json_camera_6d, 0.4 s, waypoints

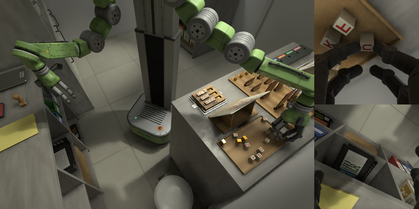R -498 -54 832, 4 60 80, 89 34 -30, 126, tips 18 -74 147, 18 74 147, -18 74 147, -18 -74 147. L 563 145 732, -8 83 55, 94 24 -23, 15, tips 18 15 147, 18 -15 147, -18 -13 145, -18 13 145. Base. Camera 736, -4 -60 -80
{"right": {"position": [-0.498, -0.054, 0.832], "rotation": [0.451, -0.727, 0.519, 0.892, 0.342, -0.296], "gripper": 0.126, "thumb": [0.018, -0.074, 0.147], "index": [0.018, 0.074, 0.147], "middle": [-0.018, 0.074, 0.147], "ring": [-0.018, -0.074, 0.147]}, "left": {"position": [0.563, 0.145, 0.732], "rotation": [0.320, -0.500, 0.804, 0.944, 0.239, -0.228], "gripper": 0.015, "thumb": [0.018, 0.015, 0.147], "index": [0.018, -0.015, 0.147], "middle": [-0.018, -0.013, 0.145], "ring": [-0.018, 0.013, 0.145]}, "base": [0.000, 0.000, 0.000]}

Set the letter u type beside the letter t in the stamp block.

{"right": {"position": [-0.498, -0.054, 0.832], "rotation": [0.450, -0.726, 0.519, 0.892, 0.341, -0.296], "gripper": 0.126, "thumb": [0.018, -0.074, 0.147], "index": [0.018, 0.074, 0.147], "middle": [-0.018, 0.074, 0.147], "ring": [-0.018, -0.074, 0.147]}, "left": {"position": [0.561, 0.128, 0.711], "rotation": [0.320, -0.500, 0.804, 0.944, 0.239, -0.228], "gripper": 0.000, "thumb": [0.018, -0.001, 0.140], "index": [0.018, 0.006, 0.137], "middle": [-0.018, 0.005, 0.137], "ring": [-0.018, -0.006, 0.137]}, "base": [0.000, 0.000, 0.000]}
